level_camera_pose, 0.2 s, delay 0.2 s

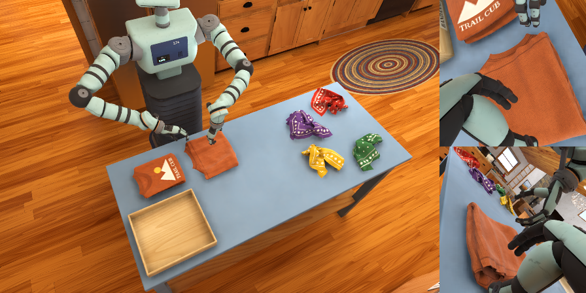R -157 1189 862, 41 91 -7, 90 -42 -14, 50, tips 12 8 104, 18 71 105, 3 71 105. L 18 1147 856, 34 84 42, 54 -54 65, 51, tips 13 -8 104, 18 -71 105, 3 -71 105. Base. Camera 2098, 2 82 57, 100 -3 0
R461797465541591493590458486050t500500500i500500500m500500500 L505787464534584542554446565051t500500500i500500500m500500500 B500500500

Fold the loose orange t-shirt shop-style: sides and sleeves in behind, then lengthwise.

R462797472542591494590458489050t500499500i500501500 B520494485
